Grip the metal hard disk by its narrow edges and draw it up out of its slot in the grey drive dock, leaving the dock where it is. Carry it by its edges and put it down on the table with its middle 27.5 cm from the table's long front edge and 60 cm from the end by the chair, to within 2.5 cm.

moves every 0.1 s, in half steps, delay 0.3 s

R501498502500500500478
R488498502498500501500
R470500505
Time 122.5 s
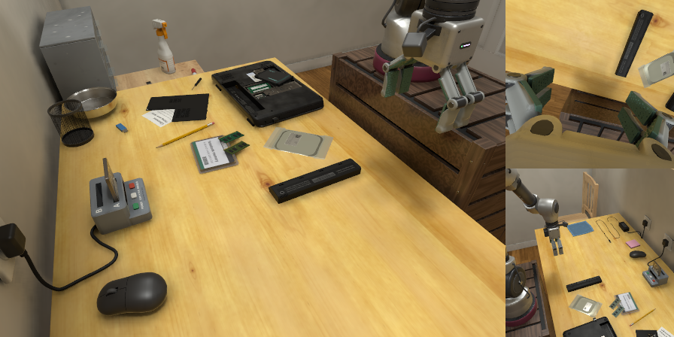C539 R561573373500600500463500593112

R443504508494500500500
R421508511490500502500
R403510514485500505500
R393510517483500511500
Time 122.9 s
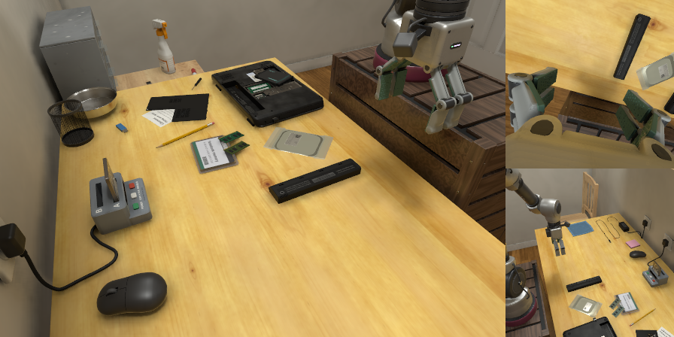C539 R555574374500600498463502593089

R387514517479498514500
R387516517479498518500
R387516517480498522500
R388516519480498526500
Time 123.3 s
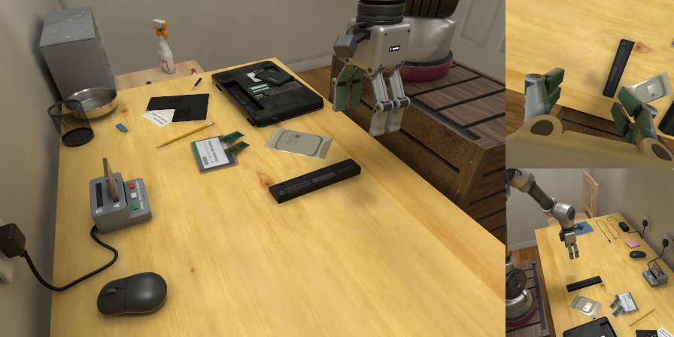C539 R534577377496599485462512592090

R386518520480498528500
R386520520482500532500
R385522518485500535500
R387522517488500538500
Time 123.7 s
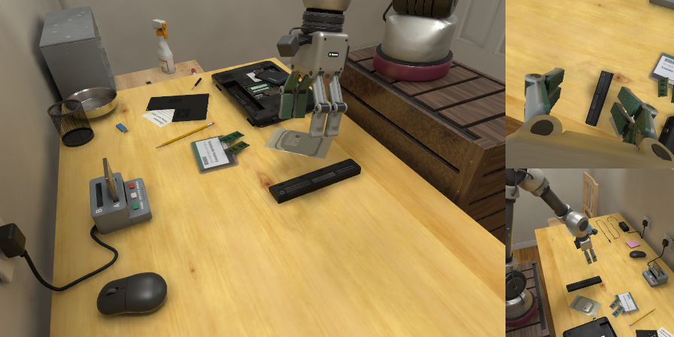C539 R511581380482594471458519589090

R387524517489502540500
R388524519491504541500
R393524515491506541500
R397524509493508541500
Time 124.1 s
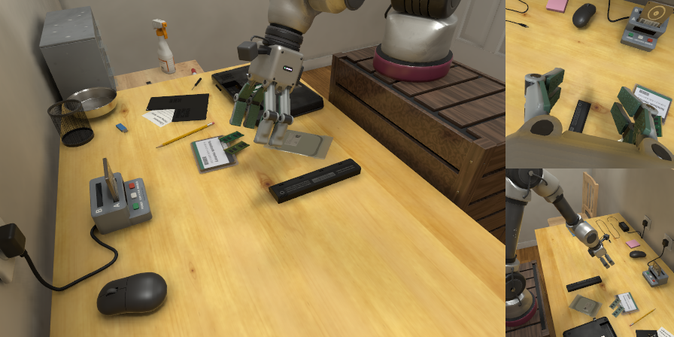C539 R488586382460584463454517587090

R402524505493510541500
R407522502494512543500
R415520501495512540500
R427518499496512536500
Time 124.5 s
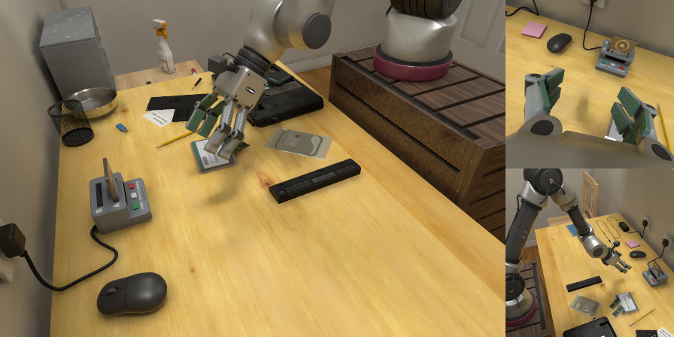C539 R466591384438568462455509589090

R439514496496510529500
R454512495495508523500
R466506495496506518500
R479502495497504514500
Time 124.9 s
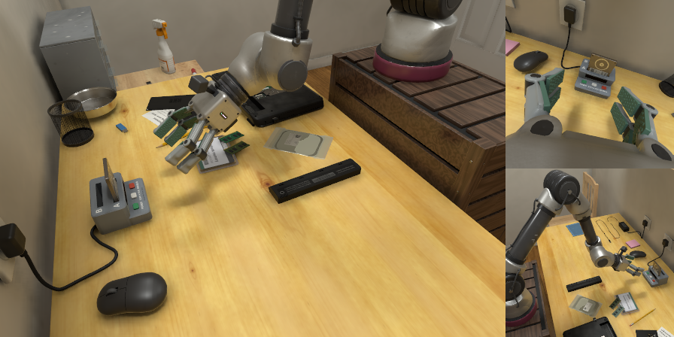C539 R450596384421550465461502592090

R489500498
R496500499
R499498498499500503500
hold
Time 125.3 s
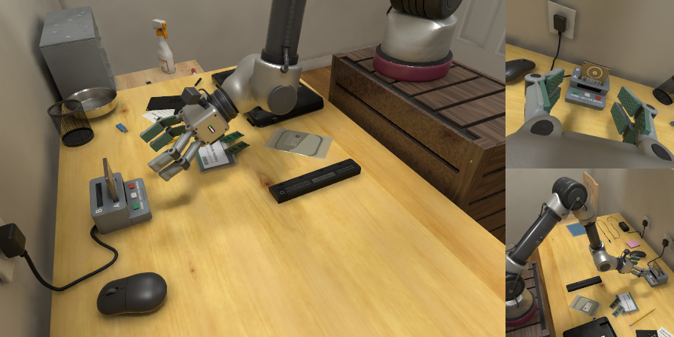C539 R445597384415542467463500593090

R502496499
hold
hold
hold
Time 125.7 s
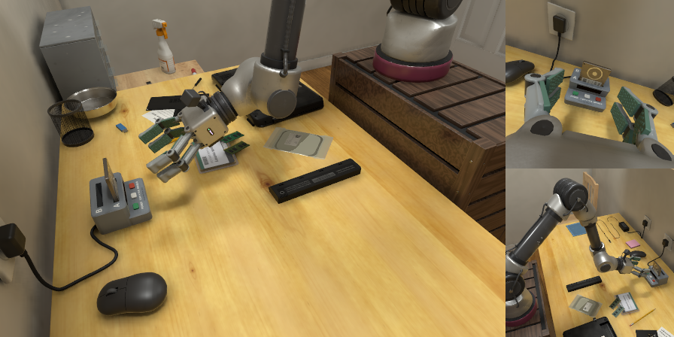C539 R444597383415541466463500593090

hold
R503494501
hold
R503494501
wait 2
R489500500
R476504498
R462510495
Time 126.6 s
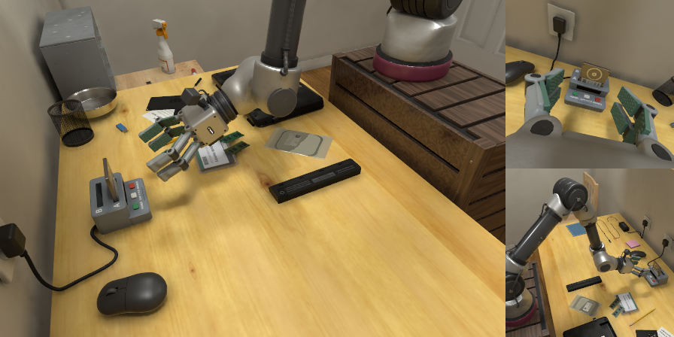C539 R445597384415541466463500593090

R454514491
R451516488
R455516487500498500500
R464514488
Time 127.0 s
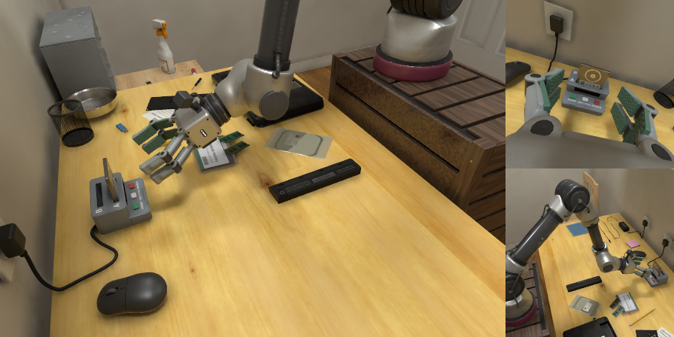C539 R439599383415541466463500593090

R471512489
R480508492
R485502495
R493500498
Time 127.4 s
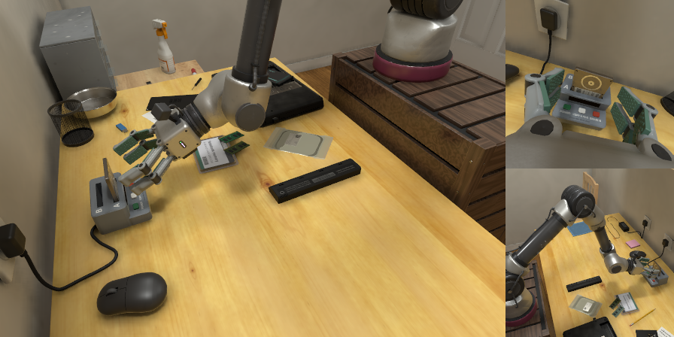C539 R430602380415541466463500593090

R497498499
hold
hold
R502498499500500500460
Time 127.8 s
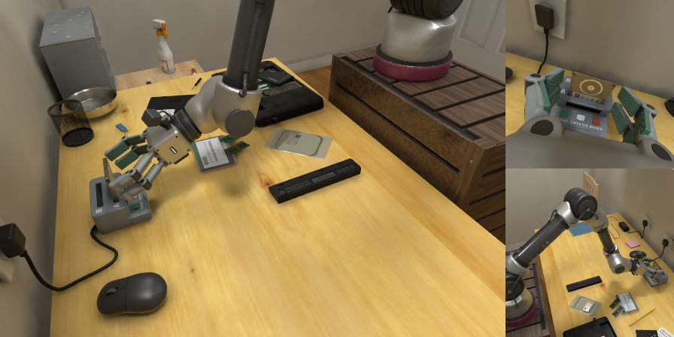C539 R427604379415541466462500593090

R503498501500500500460
R503498501500500500460
hold
hold
R500496500500500500460
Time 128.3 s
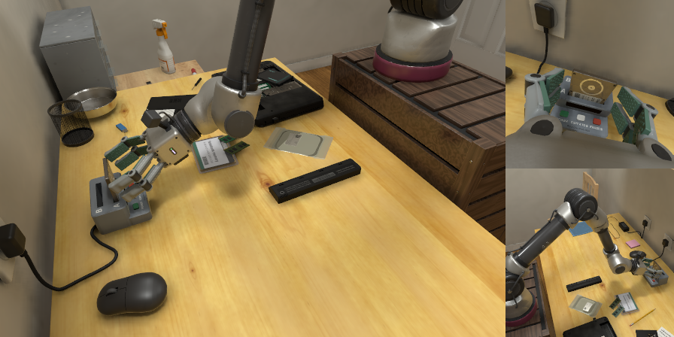C539 R427604379415541466462500593090

R502498499500500500490
R502498499500500500490
R502498499500500500490
hold
hold
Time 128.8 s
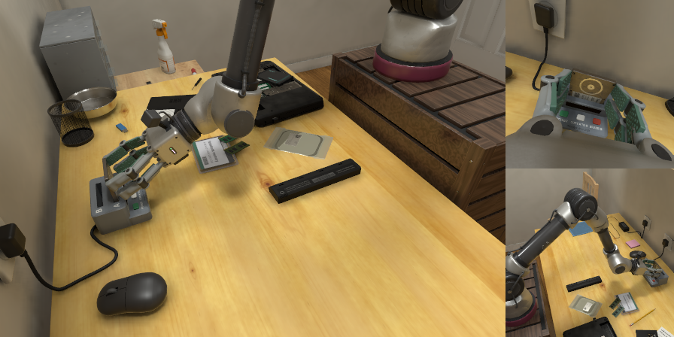C539 R427604379415541466463500593069

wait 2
R500496500
hold
R500492500
R502488499
R503482501
R503478501
R501476502
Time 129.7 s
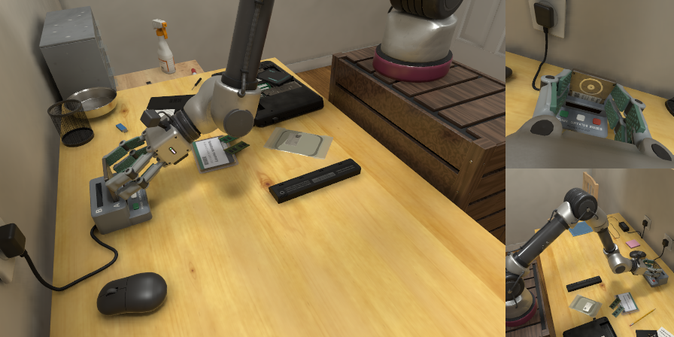C539 R427604379416541466463500593069

R502474499
R502476499
R502478499
R501476502499500503500
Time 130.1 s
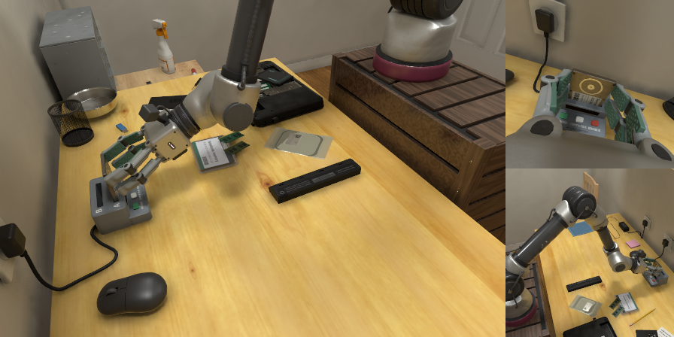C539 R427600379416541466463500593069

R501476502
R501476502
R502478499
R502478499
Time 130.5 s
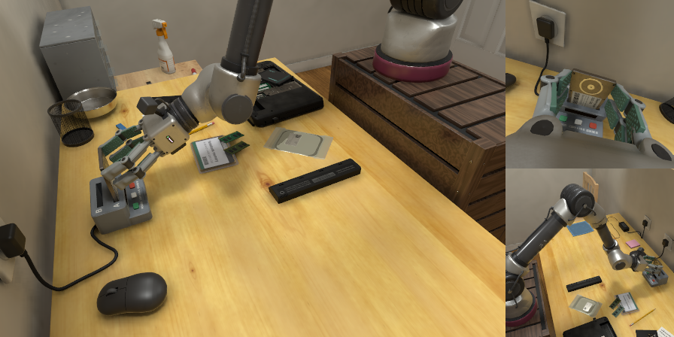C539 R427596379415541466462500593069

R502476499
R503472501
R503468501
R503472501
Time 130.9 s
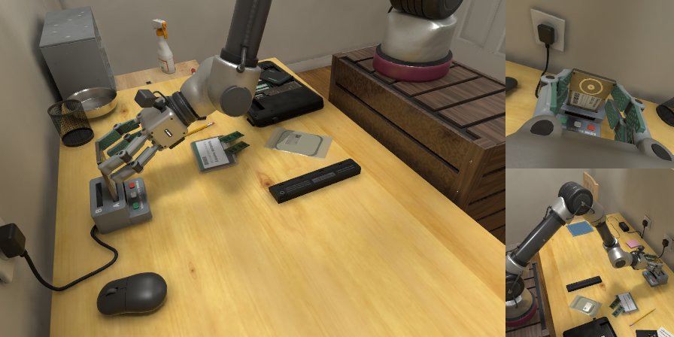C539 R427593379415541466463500593069

R500474500
R500484500
hold
R503496501
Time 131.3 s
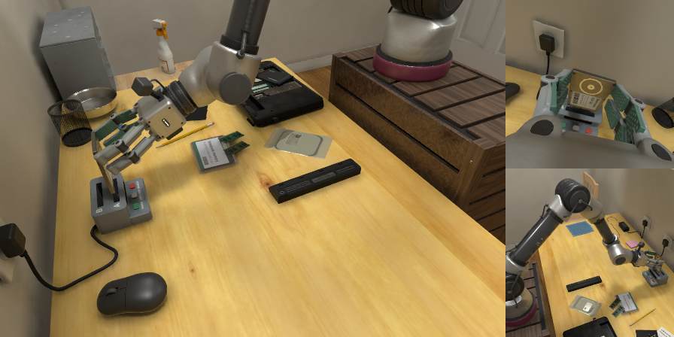C539 R427588379415540466463500593069

hold
R504496501
R518488498502498493500
R536482493504494488500
R555476489507490478500
R569480486508486474500
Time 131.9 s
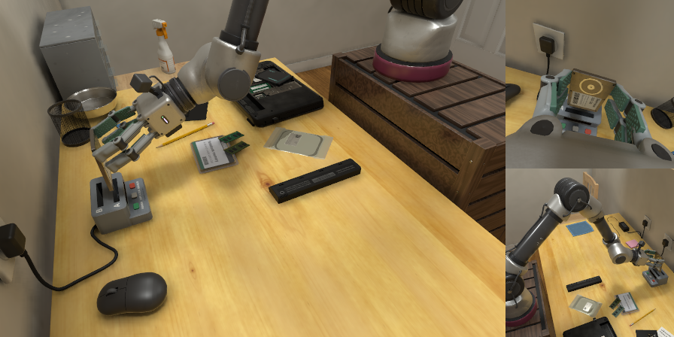C539 R427587379415541466462500593069

R581480482509486467500
R587488481511486464500
R590492478510486462500
R591500480510486462500
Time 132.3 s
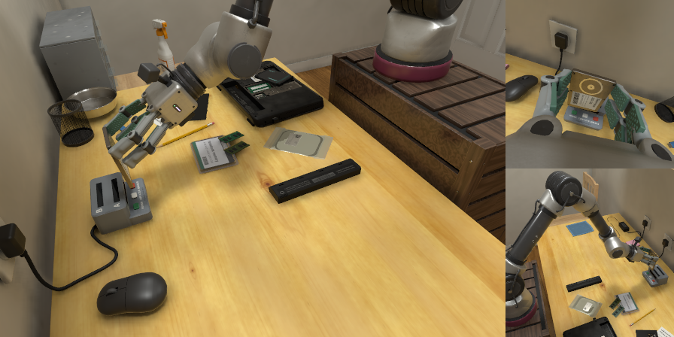C539 R439583376425555462456502590069

R588504479509488461500
R587506477509490461500
R586510478512492462500
R587510475514492463500
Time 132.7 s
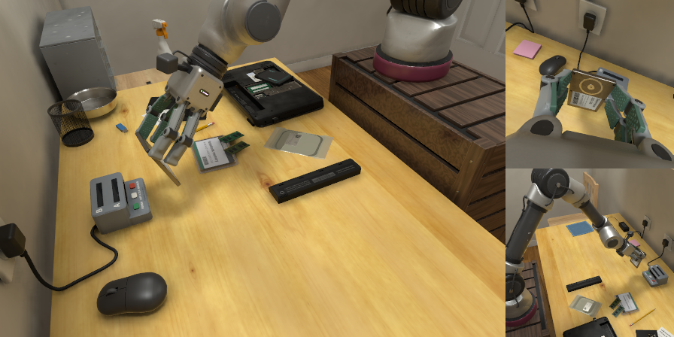C539 R456583372445574461449508586069

R585516476514494463500
R583518477516494462500
R581522477518496462500
R579522476519496463500
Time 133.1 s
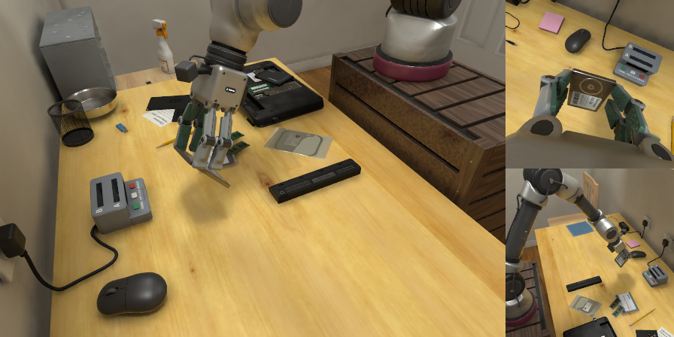C539 R474586368469589466447514584069

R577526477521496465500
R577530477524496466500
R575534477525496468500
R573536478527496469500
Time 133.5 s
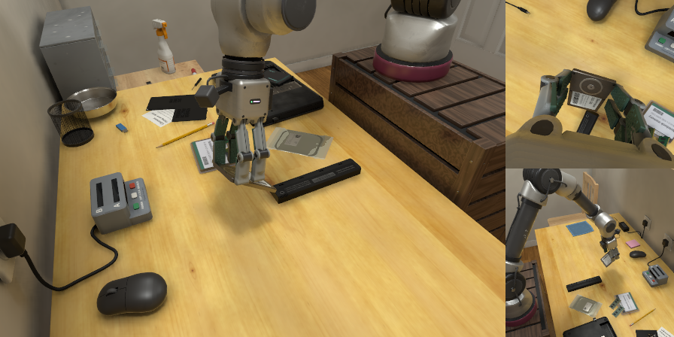C539 R490591363493597477449516584069

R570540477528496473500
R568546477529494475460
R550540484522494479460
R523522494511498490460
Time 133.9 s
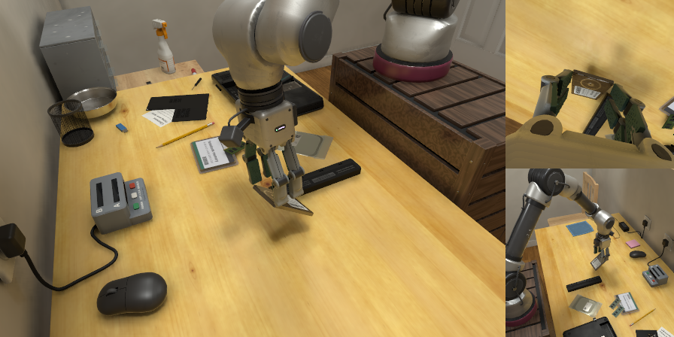C539 R504598359515599496449511585059

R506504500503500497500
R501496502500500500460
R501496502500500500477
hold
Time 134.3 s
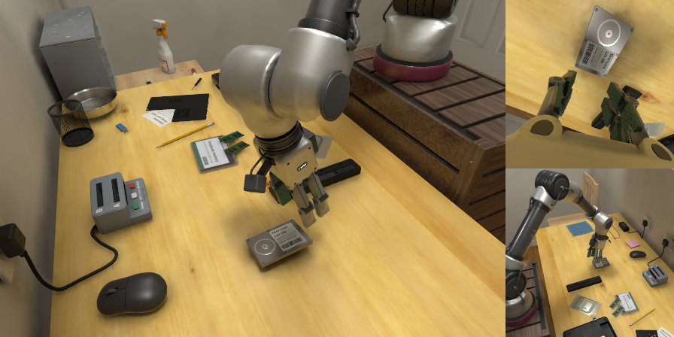C539 R512605356525596509448506585035

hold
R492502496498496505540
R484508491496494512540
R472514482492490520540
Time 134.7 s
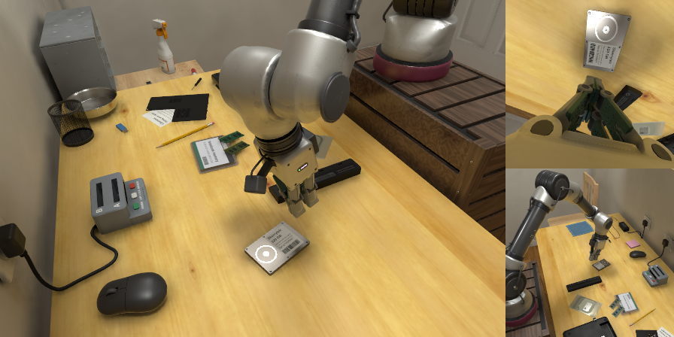C539 R512605356526596510448505585000

R466516476488488526540
R466516476488488526540
R470514481489488523540
R478514487491490516540
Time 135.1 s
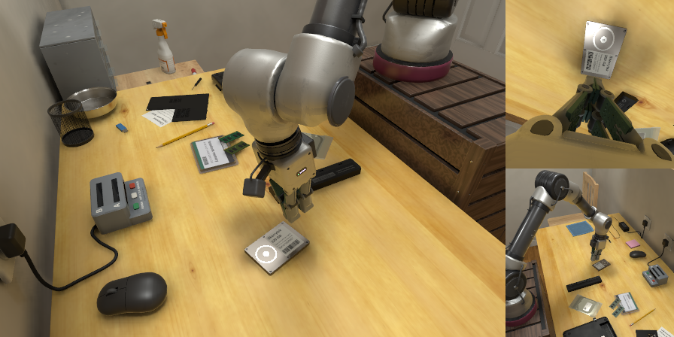C539 R508607353516598507443503582003

R487510492493494511537
R492506496496496508500
R497500499
hold
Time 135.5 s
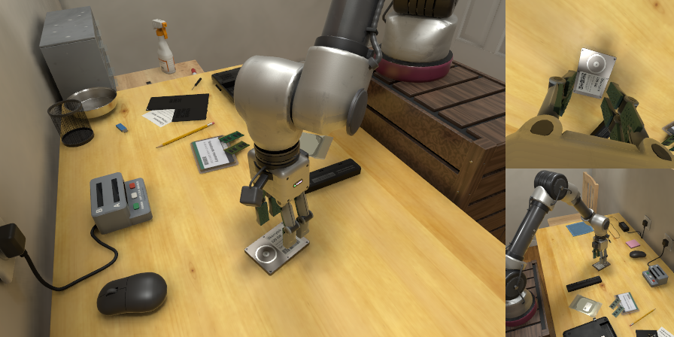C539 R502611349503600501437501578075

hold
R497512499500498500500
R493528498500496500500
R491540499500496500500
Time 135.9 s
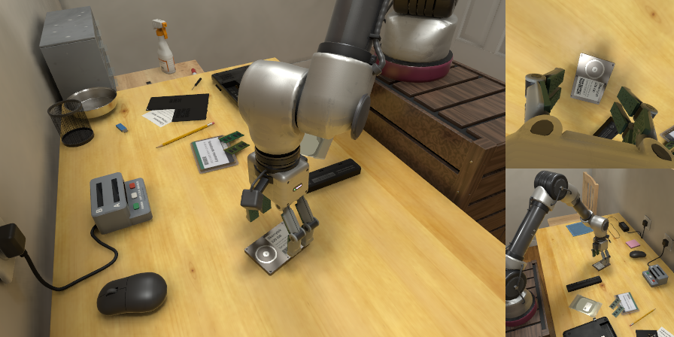C539 R502612349500600500436500577089

R493538498
R497530499
R500522500
hold
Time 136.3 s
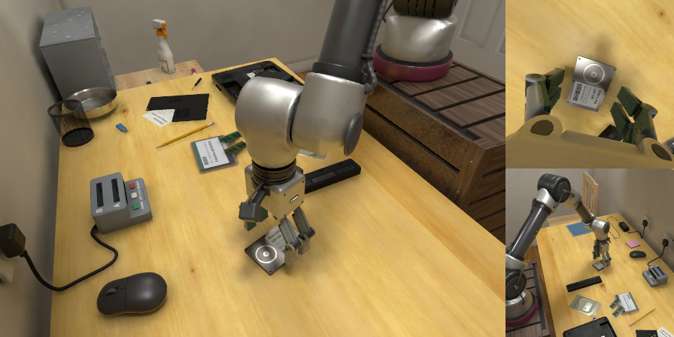C539 R500619348500600500434500575089

R501502502500498500500
hold
hold
R503496501
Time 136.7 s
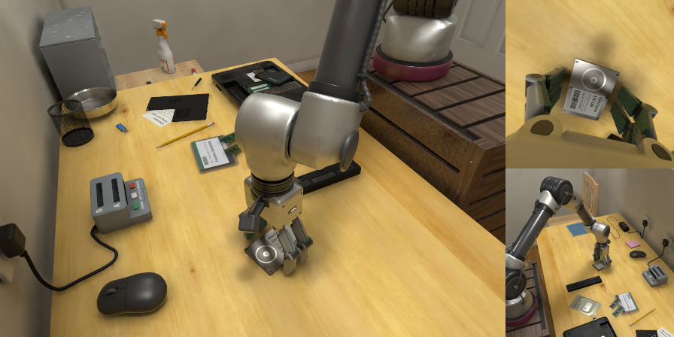C539 R500622348500600500434500575089

R503500501
R503504501
R501506502
R501506502
R501506502
